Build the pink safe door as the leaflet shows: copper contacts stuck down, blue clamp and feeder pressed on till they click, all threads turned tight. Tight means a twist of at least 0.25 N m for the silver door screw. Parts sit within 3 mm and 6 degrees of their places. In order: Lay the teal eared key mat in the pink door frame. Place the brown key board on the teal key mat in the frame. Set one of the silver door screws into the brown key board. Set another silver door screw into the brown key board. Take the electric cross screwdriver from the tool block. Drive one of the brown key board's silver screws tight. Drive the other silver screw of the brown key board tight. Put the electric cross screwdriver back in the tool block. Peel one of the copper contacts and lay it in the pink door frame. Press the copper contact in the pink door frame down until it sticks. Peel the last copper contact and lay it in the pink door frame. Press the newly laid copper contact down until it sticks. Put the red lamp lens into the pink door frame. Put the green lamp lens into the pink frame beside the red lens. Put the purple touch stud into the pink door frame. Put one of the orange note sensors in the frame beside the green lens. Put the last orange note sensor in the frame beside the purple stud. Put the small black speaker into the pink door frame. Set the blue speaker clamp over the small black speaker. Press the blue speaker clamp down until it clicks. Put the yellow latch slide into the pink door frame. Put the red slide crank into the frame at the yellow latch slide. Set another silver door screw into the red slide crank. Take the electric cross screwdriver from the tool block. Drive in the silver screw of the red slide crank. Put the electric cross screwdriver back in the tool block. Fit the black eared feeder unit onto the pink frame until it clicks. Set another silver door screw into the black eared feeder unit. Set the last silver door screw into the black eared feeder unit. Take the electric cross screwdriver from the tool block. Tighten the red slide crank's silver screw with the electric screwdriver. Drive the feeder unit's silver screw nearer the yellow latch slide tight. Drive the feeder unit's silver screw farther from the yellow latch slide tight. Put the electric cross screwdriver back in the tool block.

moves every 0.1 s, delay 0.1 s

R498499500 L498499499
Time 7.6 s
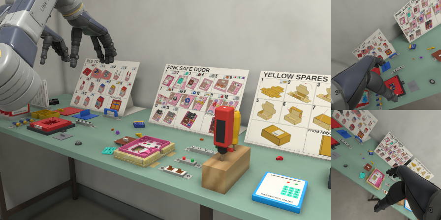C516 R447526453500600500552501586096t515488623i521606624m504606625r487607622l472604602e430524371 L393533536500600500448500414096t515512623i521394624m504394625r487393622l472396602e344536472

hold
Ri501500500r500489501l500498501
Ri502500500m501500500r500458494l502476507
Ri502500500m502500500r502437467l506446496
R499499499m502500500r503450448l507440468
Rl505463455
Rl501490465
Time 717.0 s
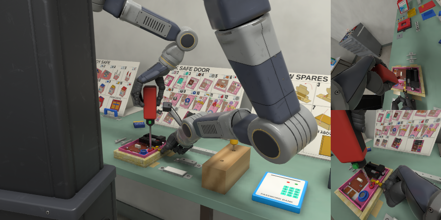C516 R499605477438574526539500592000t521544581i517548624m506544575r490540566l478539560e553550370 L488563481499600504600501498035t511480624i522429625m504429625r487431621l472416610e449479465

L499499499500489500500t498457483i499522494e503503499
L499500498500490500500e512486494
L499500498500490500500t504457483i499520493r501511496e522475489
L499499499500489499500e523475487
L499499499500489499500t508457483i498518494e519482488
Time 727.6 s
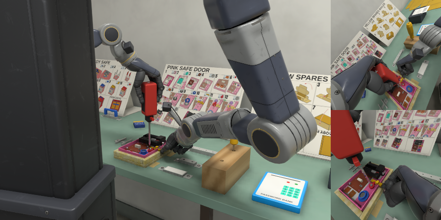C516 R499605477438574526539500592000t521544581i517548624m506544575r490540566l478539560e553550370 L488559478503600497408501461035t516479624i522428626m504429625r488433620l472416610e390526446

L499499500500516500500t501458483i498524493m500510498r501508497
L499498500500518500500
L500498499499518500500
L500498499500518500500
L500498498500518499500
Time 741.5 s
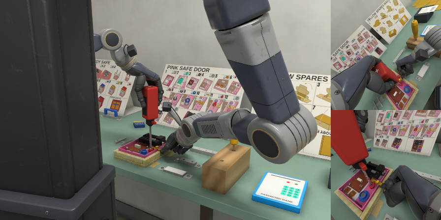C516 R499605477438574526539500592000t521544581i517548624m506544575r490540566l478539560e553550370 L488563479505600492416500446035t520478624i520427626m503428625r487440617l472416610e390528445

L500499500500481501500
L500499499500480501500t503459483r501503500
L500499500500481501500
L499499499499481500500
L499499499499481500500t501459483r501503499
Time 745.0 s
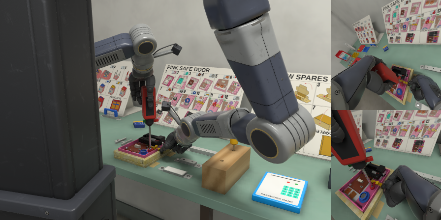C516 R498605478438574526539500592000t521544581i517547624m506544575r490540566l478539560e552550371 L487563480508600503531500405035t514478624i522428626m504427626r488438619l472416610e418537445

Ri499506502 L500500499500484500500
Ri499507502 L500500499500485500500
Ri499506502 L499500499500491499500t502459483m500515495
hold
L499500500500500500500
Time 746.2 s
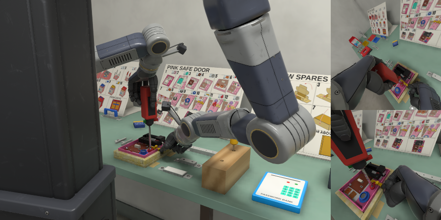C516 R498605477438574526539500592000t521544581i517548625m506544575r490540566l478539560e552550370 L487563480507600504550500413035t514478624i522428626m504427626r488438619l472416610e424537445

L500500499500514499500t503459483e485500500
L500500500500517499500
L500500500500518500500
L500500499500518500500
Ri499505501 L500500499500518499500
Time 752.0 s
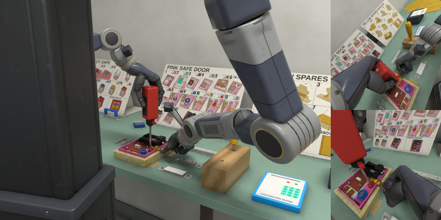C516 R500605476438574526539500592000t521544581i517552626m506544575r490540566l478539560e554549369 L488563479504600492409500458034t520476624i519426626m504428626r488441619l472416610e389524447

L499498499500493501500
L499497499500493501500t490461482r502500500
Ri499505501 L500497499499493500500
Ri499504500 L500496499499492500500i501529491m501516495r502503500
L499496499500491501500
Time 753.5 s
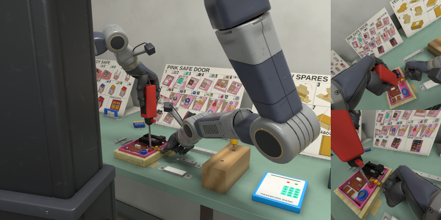C516 R500605476438574526539500592000t521544581i517548624m506544575r490540566l478539560e554549369 L488562479507600494448499414035t506479623i522430625m505427626r487436621l472416610e396533443

L500498499500489500500
L499498499500492500500
L499499499500495500500t507457483i499523493r502506498
hold
hold
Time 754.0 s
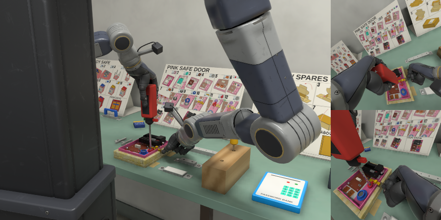C516 R500605476438574526539500592000t521544581i517547624m506544575r490540566l478539560e554549369 L488562480508600495462499407035t512479624i522429626m505428626r488438620l472416610e399534443

Lt507457482r502505498
hold
L500498499
L500496499501499500500
L500493499501501500500t504458483i498525492
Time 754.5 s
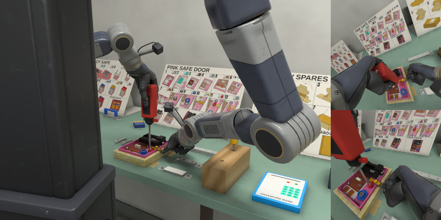C516 R500605476438574526539500592000t521544581i517547624m506544575r490540566l478539560e554549369 L488562480508600496462499407035t515479624i522428626m505428626r488439620l472416610e399534444

L500490497501508501500
L501487496502514501500
L504485499501517500500
L506485503500518500500e494484513
L509488506500518500500e497483515
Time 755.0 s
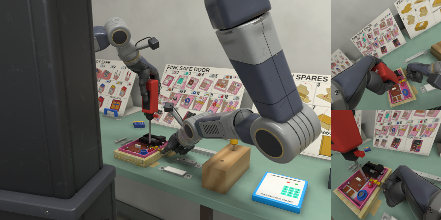C516 R500605476438574526539500592000t521544581i517547624m506544575r490540566l478539560e554549369 L489556479506600496444500417035t515479624i522428626m504428626r488439620l472416610e396528448

L512492508500518500500e501485514
L513494509500518500500e504487512
L513496509500518500500e505488511
L511498508500517499500e505489510
L509499508500517499500
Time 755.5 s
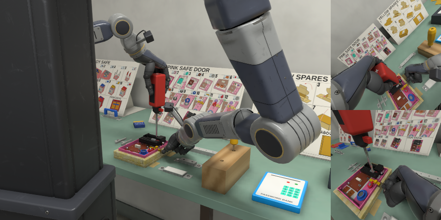C516 R500605476438574526539500592000t521544581i517547624m506544575r490540566l478539560e554549369 L495553484504600494419500441035t515479624i522428626m504428625r488439620l472416610e398521454

L507500507500518500500
L505501505501518500500
L503502503501517499500
L501503502500517499500
L500503500500518500500
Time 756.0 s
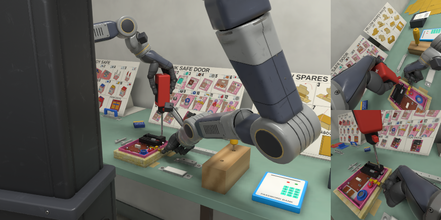C516 R500605476438574526539500592000t521544581i517547624m506544575r490540566l478539560e554550369 L498555488502600493404500471035t516479624i522428626m504428625r488439620l472416610e401519457

L500504499500518500500
L500504499500518500500e508495505
L499503499500518500500e509494506
L499502499500518500500
L500502499500516500500
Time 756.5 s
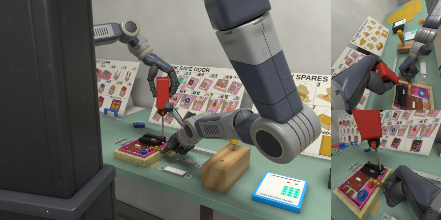C516 R500605476438574526539500592000t521544581i517547624m506544575r490540566l478539560e554550369 L498558488500600492400500508035t516479624i522428626m504428625r488439620l472416610e406517460

L500500499500510500500
hold
hold
L499499499
L498501500500500499500
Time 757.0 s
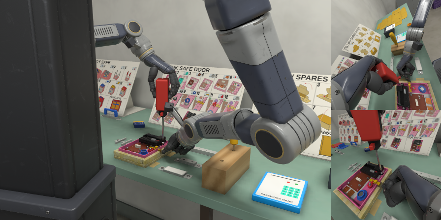C516 R500605476438574526539500592000t521544581i517547624m506544575r490540566l478539560e554550369 L498558488499600492401500517035t516479624i522428626m504428625r488439620l472416610e408516460

L498502500499500499500
L498501500499500499500
L499500500
Lt504458482i498525491m500514495
hold
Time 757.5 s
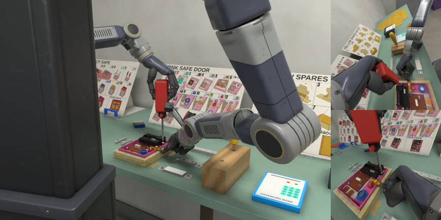C516 R500605476438574526539500592000t521544581i517547624m506544575r490540566l478539560e554550369 L498559489500600491402502517035t516479624i522428626m504428625r488439620l472416610e408517460

hold
L500500500499500499500
L500501501
L499501500499500500500
L498499499
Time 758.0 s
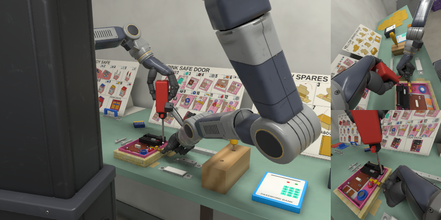C516 R500605476438574526539500592000t521544581i517547624m506544575r490540566l478539560e554550369 L498560489501599489402503517035t517478624i521427626m505428625r488440619l472416610e409518460

L498499497t502459483i499527491r501502499
hold
L500499497
hold
L501499498
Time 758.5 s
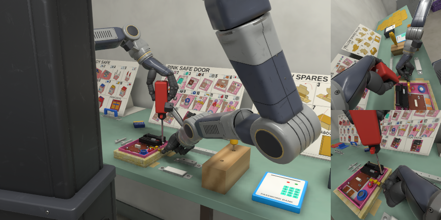C516 R500605476438574526539500592000t521544581i517547624m506544575r490540566l478539560e554550369 L498560488501599489402503517035t517478624i521428626m504428625r488440619l472416610e408518459

L502499499
L501499501t501459483r501503499
L499498501
L498498500
L497499499
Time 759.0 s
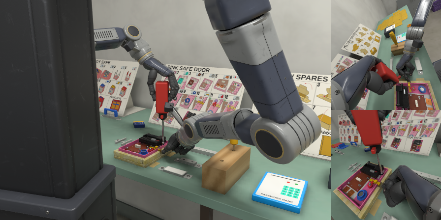C516 R500605476438574526539500592000t521544581i517547624m506544575r490540566l478539560e554550369 L498561489501599489402503517035t517478624i521428626m504428625r488440619l472416610e409518460

L498499498
L499499497
L500500497t500459484i499526492
hold
L500500499
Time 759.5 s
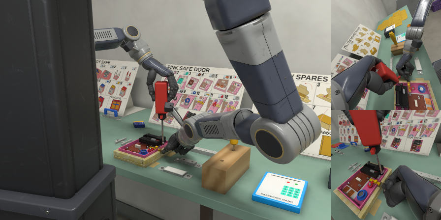C516 R500605476438574526539500592000t521544581i517547624m506544575r490540566l478539560e554550369 L498561489501599489402503517035t517478624i520428626m504428625r488440619l472416610e408518459

hold
L500501499
L500502499
L500503499
L499504499
L499505499
hold
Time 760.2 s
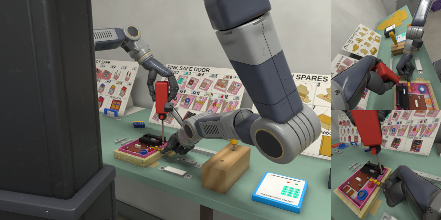C516 R500605476438574526539500592000t521544581i517547624m506544575r490540566l478539560e554549369 L498561489501599490402503517035t516478624i520428626m504428625r488440619l472416610e409518459

L499505498
Lt499459484
L499505498
hold
hold
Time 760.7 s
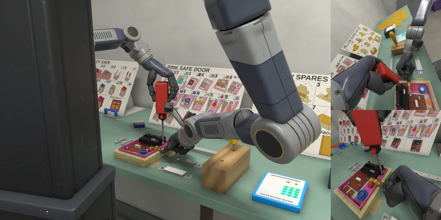C516 R500605476438574526539500592000t521544581i517547624m506544575r490540566l478539560e554550369 L498561489501599490402503517035t516478624i520428626m504428625r488439619l472416610e409518459

hold
L499505498
hold
hold
hold
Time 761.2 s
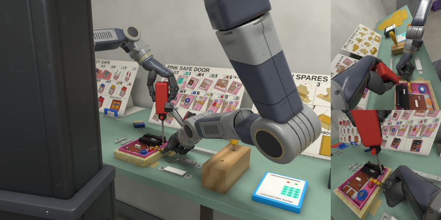C516 R500605476438574526539500592000t521544581i517547624m506544575r490540566l478539560e554550369 L498561489501599490402503517035t516478624i520428626m504428625r488439619l472416610e409518459

L499505499
hold
L500505498
hold
L499505498
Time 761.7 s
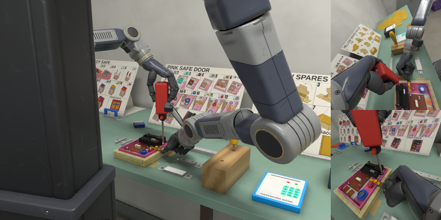C516 R500605476438574526539500592000t521544581i517547624m506544575r490540566l478539560e554550369 L498562489501599490402503517035t516478624i520428626m504428625r488439619l472416610e409518459

hold
hold
hold
Lt499459484i500526492m499514496r502504499
hold
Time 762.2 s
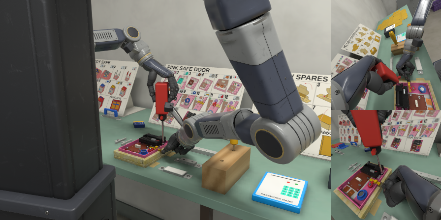C516 R500605476438574526539500592000t521544581i517547624m506544575r490540566l478539560e554550369 L498562489501599490402503517035t516478624i520428626m504428625r488439619l472416610e409519459

hold
L499505498
hold
hold
hold
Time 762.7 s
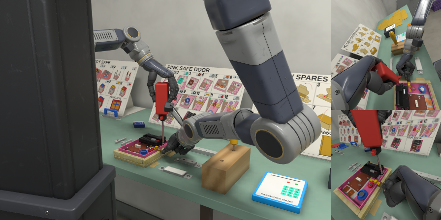C516 R500605476438574526539500592000t521544581i517547624m506544575r490540566l478539560e554550369 L498562489501599490402503517035t515478624i521428626m503428626r488439620l472416610e409519459

hold
hold
hold
hold
L499504497t495459483i499527491r501499500
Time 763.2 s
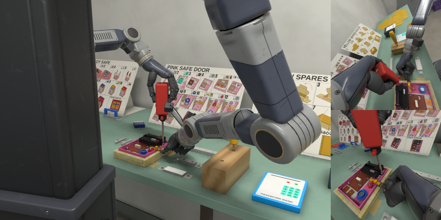C516 R500605476438574526539500592000t521544581i517547624m506544575r490540566l478539560e554550369 L498562489501599490401503516034t522477624i520426626m503429625r488443619l472416610e409519459

Lt490460483i500529491m501512496r501495501
hold
hold
L500503497500500500500t488460483r501496501
L500502497500497500500e497499500
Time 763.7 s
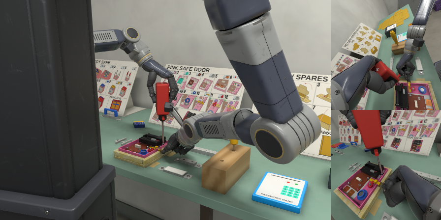C516 R500605476438574526539500592000t521544581i517547624m506544575r490540566l478539560e554550369 L498562489502599489401503514034t522477624i519426626m503429625r488443618l472416610e408519458

L499500497500495501500
L499498498500493501500
L499497498500493500500r501498501
L499496498501494500500
L500496498501494500500t490461483r502501500
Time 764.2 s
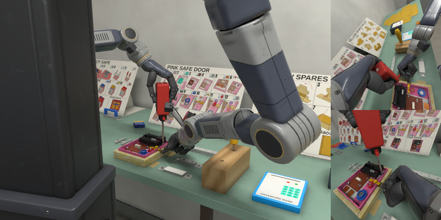C516 R500605476438574526539500592000t521544581i517547624m506544575r490540566l478539560e554550369 L498562489503599490400502498035t516477624i521426626m503427626r488439619l472416610e404520457

L500496499500492500500i500528491m501515495r502504499
L500497499500491500500
L500497498500490500500
L500497498500489500500t499460484i498525492r502507498
L499497499500489500500t502459484i498523492
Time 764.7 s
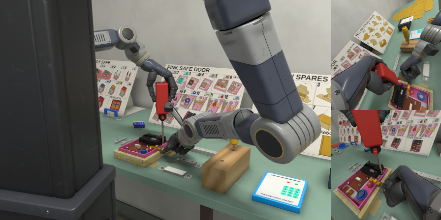C516 R500605476438574526539500592000t521544581i517547624m506544575r490540566l478539560e554549369 L498561489504599490402502481035t509479624i523429626m504427626r488437620l472416610e401522455

L499498499500489500500e496500498
L500498498500488500500t506459484r502508497
L500499498499488500500
L500499499500488500500t509458484i497521493
L500498499500488500500
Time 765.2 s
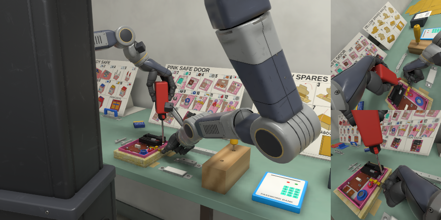C516 R500605476438574526539500592000t521544581i517547624m506544575r490540566l478539560e554549369 L498561489507599491409502458035t508479624i522430625m505427626r488437620l472416610e399523453

L499498499500488500500
L499498499500488500500e500501500
L500497498500489500500t507458484i499523493
L500497499501492501500
L500498499500495501500t507458483
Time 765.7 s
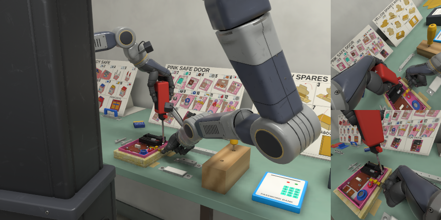C516 R500605476438574526539500592000t521544581i517547624m506544575r490540566l478539560e554550369 L498560489508599493420502440035t512479624i522429626m504428626r488438620l472416610e399524452

L499499499500498500500
hold
hold
hold
L500495499t506458483i498525492
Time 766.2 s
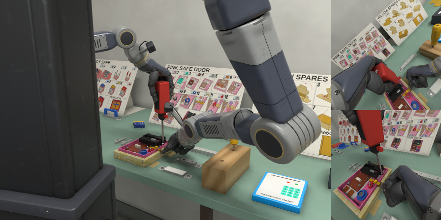C516 R500605476438574526539500592000t521544581i517547624m506544575r490540566l478539560e554550369 L498561489508599493421502439035t514479624i522429626m504428626r488439620l472416610e399525452

L500491499500501500500
L501487498500507500500
L501485498501514500500m500513495r501503499
L497484501501518501500
L493484504500518500500
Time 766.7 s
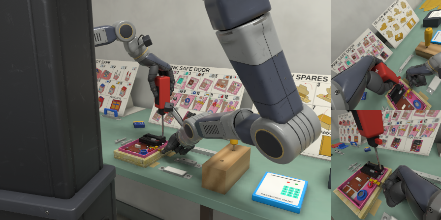C516 R500605476438574526539500592000t521544581i517547624m506544575r490540566l478539560e554550369 L498555489506600492411502454035t516479624i522428626m504428626r488440619l472416610e399520455

L486486509500518499500
L480491514500518500500e494489504
L475495518500518500500e496489504
L473498520500518500500e498491504
L475501518500518500500
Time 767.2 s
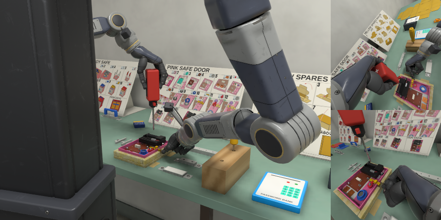C516 R500605476438574526539500592000t521544581i517547624m506544575r490540566l478539560e554549369 L485551498503599490401502489035t516479624i522428626m504428626r488440619l472416610e397515457

L479502515500518500500
L485504511500518500500
L490507507500518500500
L495508502501518500500
L498507500501517500500
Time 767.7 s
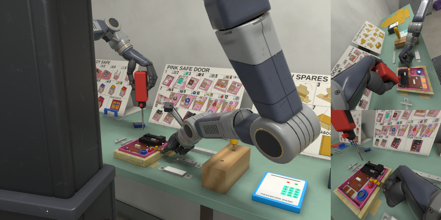C516 R500605476438574526539500592000t521544581i517547624m506544575r490540566l478539560e554549369 L479555503500599490403503523035t516479624i522428626m504428626r488440619l472416610e402512461

L499506499500510501500
L500505498500503501500
hold
hold
L499499499
